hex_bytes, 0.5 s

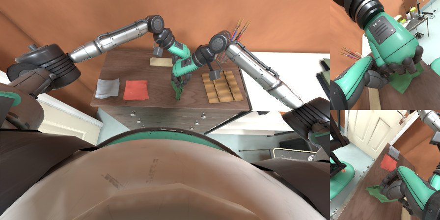R 68 426 302, 5 100 0, -100 5 5, 1, tips 15 35 125, 22 51 126, 4 50 126, -12 47 122, -27 49 110. L 73 428 392, 5 100 -1, -100 5 5, 0, tips 15 -37 125, 21 -52 126, 3 -49 126, -13 -47 121, -27 -49 109. Base. Head 6 66. Camera 718, 0 93 38, 100 0 0

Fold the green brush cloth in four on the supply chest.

8927016A880080C838FFF8008008008008008008008008008008008008008008008956F76AC7FF803835FFF800800800800800800800800800800800800800800800800800800800800
